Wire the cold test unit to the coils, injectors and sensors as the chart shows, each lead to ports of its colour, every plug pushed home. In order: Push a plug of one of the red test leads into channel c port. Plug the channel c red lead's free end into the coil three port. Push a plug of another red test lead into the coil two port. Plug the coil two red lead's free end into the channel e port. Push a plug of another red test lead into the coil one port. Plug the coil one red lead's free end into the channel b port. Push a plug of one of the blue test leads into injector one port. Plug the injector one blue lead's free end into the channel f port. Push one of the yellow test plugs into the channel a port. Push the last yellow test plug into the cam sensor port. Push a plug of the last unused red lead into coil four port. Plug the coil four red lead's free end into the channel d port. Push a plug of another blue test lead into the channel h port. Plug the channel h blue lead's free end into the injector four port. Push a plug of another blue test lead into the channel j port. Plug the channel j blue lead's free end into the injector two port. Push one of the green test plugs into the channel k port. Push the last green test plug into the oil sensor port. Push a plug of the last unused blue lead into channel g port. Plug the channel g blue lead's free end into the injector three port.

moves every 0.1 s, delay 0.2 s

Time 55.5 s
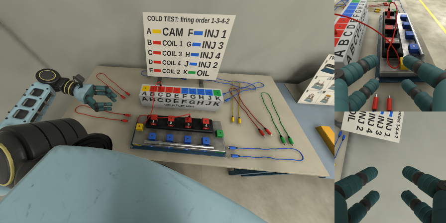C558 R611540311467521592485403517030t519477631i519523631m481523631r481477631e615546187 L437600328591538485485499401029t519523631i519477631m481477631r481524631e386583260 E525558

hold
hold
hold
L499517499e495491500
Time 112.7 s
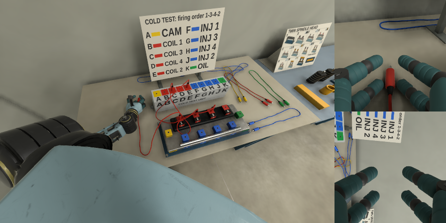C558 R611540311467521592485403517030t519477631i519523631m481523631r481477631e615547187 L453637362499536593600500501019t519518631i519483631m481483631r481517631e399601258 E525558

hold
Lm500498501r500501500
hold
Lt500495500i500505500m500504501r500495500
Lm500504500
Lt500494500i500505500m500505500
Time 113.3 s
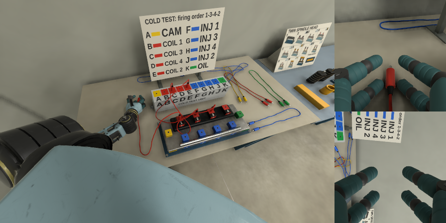C558 R611540311467521592485403517030t519477631i519523631m481523631r481477631e615547188 L453637362499536593600500501017t519517631i519483631m481483631r481517631e400601258 E525558

Lt500494500i500505500m500506500r500495500
Lt500494500i500505500r500495500
Lt500494500i500505500m500502499r500499500
Lt500495500i500505500
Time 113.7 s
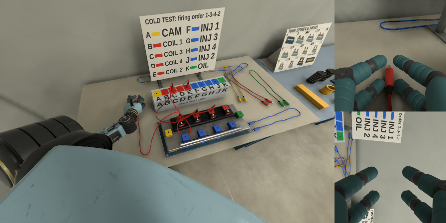C558 R611540311467521592485403517030t519477631i519523631m481523631r481477631e615547188 L453637362499536593600500501003t519509631i519489631m481485632r481513632e400601258 E525558

Lt500498500m500504499r500497499
L500500500t500497498i500505497m500510497r500492497
L500497500t500493496i500511494m500516494r500486494e502501497
L500490500t500489494i500516491m500522491r500481491e503501494
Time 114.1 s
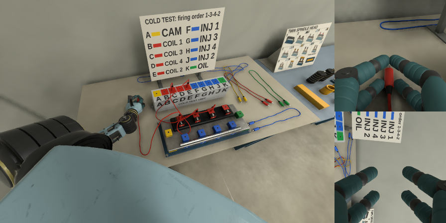C558 R611540311467521592485403517030t519477631i519523631m481523631r481477631e615547188 L453637361499536593600500501000t519506631i519493631m481486632r481512631e400601258 E525558

L500481500i500516491m500521490r500481491e505501490
L499478499r500481491e504501490
L499484499e503501493
L499492499500500500500i500515492e502501497
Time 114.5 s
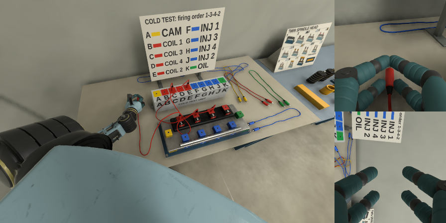C558 R611540311467521592485403517030t519477631i519523631m481523631r481477631e615547187 L453632361500536593600499501000t519505630i519494630m481487632r481511631e401601255 E525558

L499498500
hold
hold
hold
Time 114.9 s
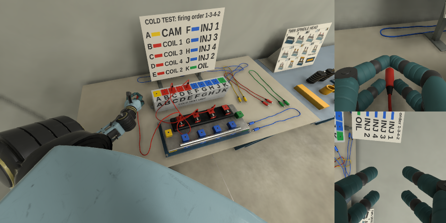C558 R611540311467521592485403517030t519477631i519523631m481523631r481477631e615547187 L453631361500537593600500501000t519505630i519494630m481487632r481511631e401601255 E525558

L501489503499500500500e502503503
L504477508497500501500e506507507
L509463516494500501500e512514519
L515457523490500502500e514516539
L521457525486501502500
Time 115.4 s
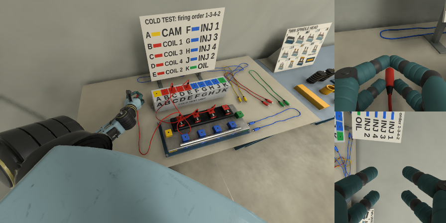C558 R611540311467521592485403517030t519477631i519523631m481523631r481477631e615547187 L454625364499539592600500501000t519505630i519494630m481487632r481511631e403603257 E525558

L525462524482501503500
L527469517479502504500
L527475510477502505500
L526479502476503504500e531496564
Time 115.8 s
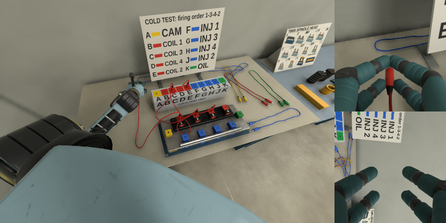C558 R611540311467521592485403517030t519477631i519523631m481523631r481477631e615547187 L461613371498553585600503501000t519505630i519494630m481487632r481511631e410608278 E525558

L525481497476503504500e531491560
L523482495476503504500e534488555
L522483495475503503500e534483552
L524482495475504503500e512461559
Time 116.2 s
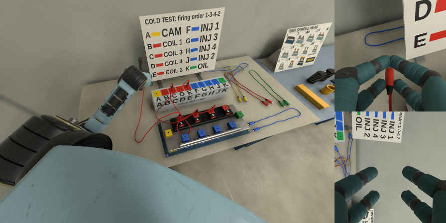C558 R611540311467521592485403517030t519477631i519523631m481523631r481477631e615547187 L470607372496574568600509496000t519505630i519494630m481487632r481511631e421607298 E525558

L523482495475504503500e492438562
L519483495475503503500e486428557
L515484495474502502500e493431546
L515485495474502501500e503440536
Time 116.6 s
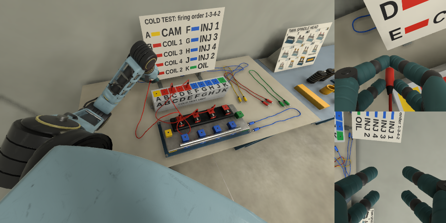C558 R611540310467521592485403517030t519477631i519523631m481523631r481477631e614547187 L479602370495589545599512488000t519505630i519494630m481487631r481512631e423590318 E525558

L517484495474502500500e511447529
L519484495475502500500e515453523
L520484494475503500500e520458519
L520486494475503499500e523461516
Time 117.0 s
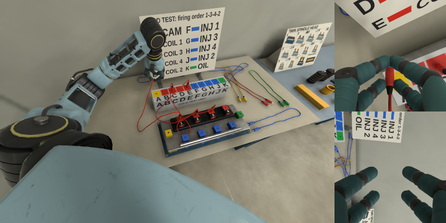C558 R611540310467521592485403517030t519477631i519523631m481523631r481477631e615547187 L485597367493598517598510482000t519505630i519494630m481487631r481512631e426571329 E525558

L519489494476503499500e524467512
L517498495479502499500e525477509
L514507495482502499500e522490505
L510516496487501499500e516497503
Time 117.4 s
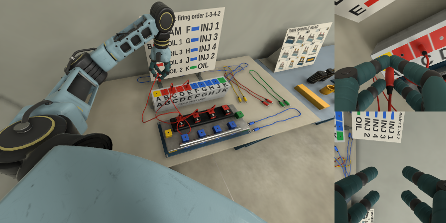C558 R611540310467521592485403517030t519477631i519523631m481523631r481477631e614547186 L491592365492599488597505476000t519505630i519494630m481487631r481512631e434560333 E525558

L505521498492501499500e507498501
L502516499
L500509499
hold
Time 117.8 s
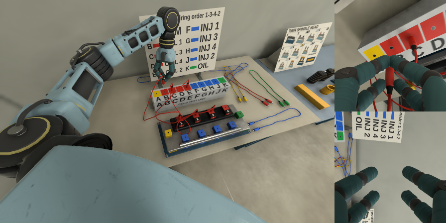C558 R611540310467521592485403517030t519477631i519523631m481523631r481477631e614547186 L495598363492596474596501474000t519505630i519494630m481487631r481512631e437559334 E525558

hold
hold
L499507499500499500500t500488493i500519489m500524488r500476488
L499515499500498500500t500479486i500531477m500536476r500464476e498499500
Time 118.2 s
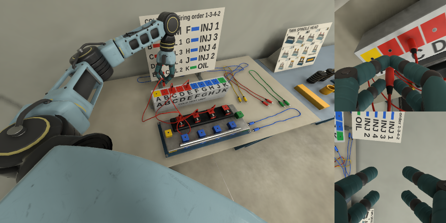C558 R611540310467521592485403517030t519477631i519523631m481523631r481477631e614547186 L495599363492596474597500474000t519505630i519494630m481487631r481512631e437559334 E525558

L498521500t500474481i500537469m500543467r500458467
L498521500500498500500i500538469
L498518500
L499515499
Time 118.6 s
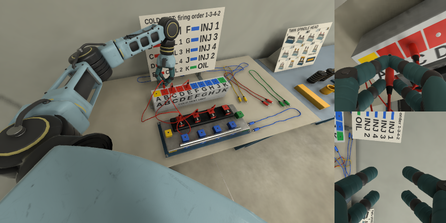C558 R611539310467521592485403517030t519477631i519523631m481523631r481477631e614547187 L495605363493596473597501476000t519503629i519494630m481488631r481511631e437559334 E525558

L499511499501499500500
L499508499
hold
hold
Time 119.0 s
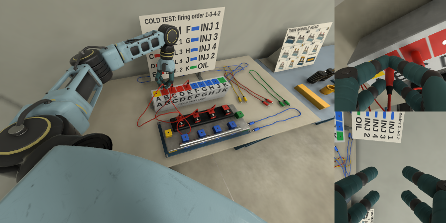C558 R611539310467521592485403517030t519477631i519523631m481523631r481477631e614547187 L495609363493596474597501477000t519503629i519494630m481488631r481511631e436561334 E525558

hold
hold
L499502500
L499505501
L500508501
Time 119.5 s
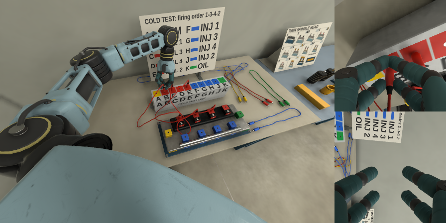C558 R611539310467521592485403517030t519477631i519523631m481523631r481477631e614547187 L495610363493596474597501477000t519503629i519494630m481488631r481511631e436561334 E525558

L500510502
L500512501
L499513501
L499512501
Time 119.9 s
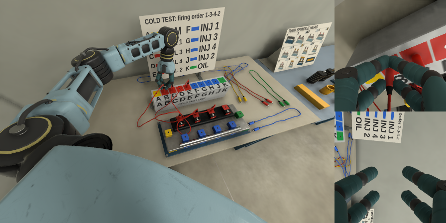C558 R611539311467521592485403517030t519477631i519523631m481523631r481477631e615547187 L495611364493596473597501477000t519503629i519494630m481488631r481510631e437562334 E525558

hold
hold
L499502500
L499496500
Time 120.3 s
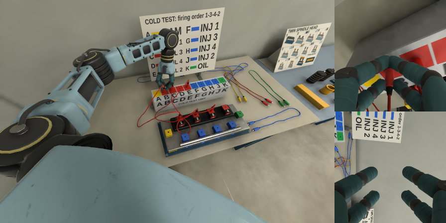C558 R611540311467521592485403517030t519477631i519523631m481523631r481477631e615547188 L495612365493596473597501477000t519503629i519494630m481488631r481510631e438562335 E525558

L499495500
hold
hold
hold
